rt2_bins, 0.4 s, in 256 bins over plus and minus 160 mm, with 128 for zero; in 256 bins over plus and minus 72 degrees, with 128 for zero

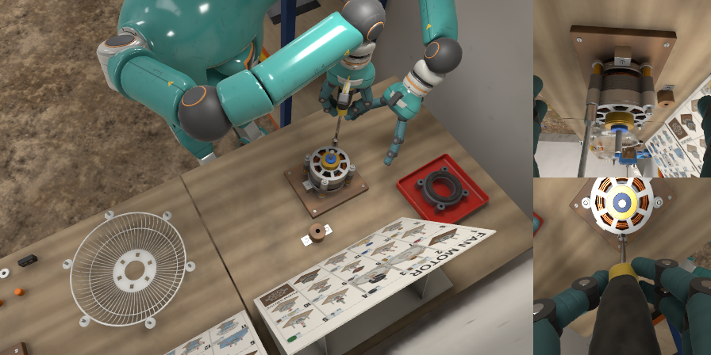R 471 48 244, 0 1 -100, -84 -55 -1, 15, tips 0 -17 145, 12 15 146, -12 16 146. L 527 108 134, -13 -56 -82, 97 -24 1, 126, tips 0 75 146, 12 -74 147, -12 -74 147. Base. Camera 762 -419 930, -36 30 -88, 68 73 -3

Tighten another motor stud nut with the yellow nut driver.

0 130 128 128 128 128 40 254 128 128 128 128 128 128 128 128 128 128 128 128 128 128 128 0 128 128 128 128 128 128 128 128 128 128 128 128
